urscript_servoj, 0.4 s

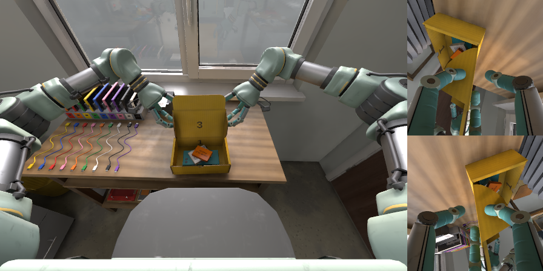R joints 93 36 -92 84 -81 86 61, 525 -87 151, -18 56 -81, -68 53 51, 41, tips 0 -28 146, 26 13 146, -25 14 146. L joints 84 40 -77 88 -94 95 65, 518 114 152, -15 -57 -81, 64 57 -51, 40, tips 0 28 146, 26 -12 146, -24 -14 146. Torso joints 244. Base. Head 0 49. Camera 104 0 536, 65 0 -76, 0 -100 0
servoj([1.6187, 0.6262, -1.5990, 1.4677, -1.4152, 1.5029, 1.0720]) # right
rq_move(182) # right
set_thumb([0.000, -0.028, 0.146]) # right
set_index([0.026, 0.013, 0.146]) # right
set_middle([-0.025, 0.014, 0.146]) # right
servoj([1.4690, 0.6963, -1.3425, 1.5339, -1.6323, 1.6560, 1.1305]) # left
rq_move(183) # left
set_thumb([0.000, 0.028, 0.146]) # left
set_index([0.026, -0.012, 0.146]) # left
set_middle([-0.024, -0.014, 0.146]) # left
set_torso([0.244])
set_base([0.000, 0.000, 0.0000])
set_head([-0.0003, 0.8541])

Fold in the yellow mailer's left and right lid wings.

servoj([1.5624, 0.5888, -1.5480, 1.4639, -1.3783, 1.4293, 1.0985]) # right
rq_move(201) # right
set_thumb([0.000, -0.023, 0.145]) # right
set_index([0.018, 0.011, 0.144]) # right
set_middle([-0.017, 0.010, 0.144]) # right
servoj([1.4145, 0.6531, -1.2928, 1.5311, -1.6009, 1.5773, 1.1653]) # left
rq_move(203) # left
set_thumb([0.000, 0.023, 0.144]) # left
set_index([0.018, -0.010, 0.144]) # left
set_middle([-0.018, -0.011, 0.144]) # left
set_base([0.000, 0.000, -0.0005])
